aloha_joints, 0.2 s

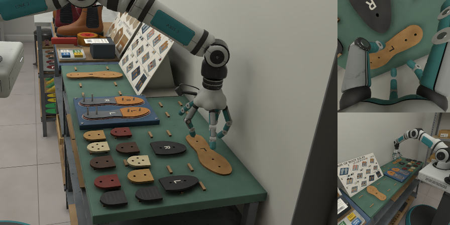R joints 14 61 55 0 63 -26, 749 -168 68, 0 0 -100, 98 21 0, 71, tips 0 -44 146, 113 -37 129, 26 35 147, -25 35 147, -113 -37 129. Torso joints 719. Base. Camera 393 -1233 641, 19 89 -42, 98 -18 8
[0.241, 1.073, 0.968, 0.003, 1.100, -0.449, 0.45, 0.000, -0.044, 0.146, 0.113, -0.037, 0.129, 0.026, 0.035, 0.147, -0.025, 0.035, 0.147, -0.113, -0.037, 0.129, 0.719, 0.000, 0.000, 0.000]

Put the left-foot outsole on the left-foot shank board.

[0.240, 1.073, 0.980, 0.003, 1.083, -0.451, 0.45, 0.000, -0.044, 0.147, 0.113, -0.036, 0.129, 0.026, 0.035, 0.147, -0.026, 0.035, 0.147, -0.112, -0.036, 0.130, 0.719, 0.000, 0.000, 0.000]
